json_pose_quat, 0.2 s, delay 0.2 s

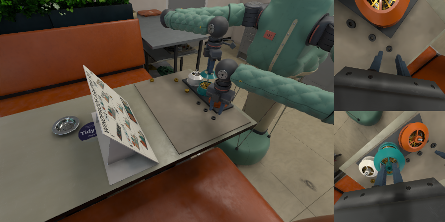R 597 -72 917, -1 0 -100, 49 87 0, 17. L 712 104 821, -1 0 -100, -24 97 0, 36. Base. Camera 1242 450 1351, -43 -60 -68, -82 57 1
{"right": {"position": [0.597, -0.072, 0.917], "rotation": [0.003, -0.256, -0.967, 0.000], "gripper": 0.017}, "left": {"position": [0.712, 0.104, 0.821], "rotation": [0.004, 0.122, -0.993, 0.000], "gripper": 0.036}, "base": [0.000, 0.000, 0.000]}

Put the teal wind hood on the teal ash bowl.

{"right": {"position": [0.595, -0.072, 0.913], "rotation": [0.004, -0.256, -0.967, 0.000], "gripper": 0.000}}
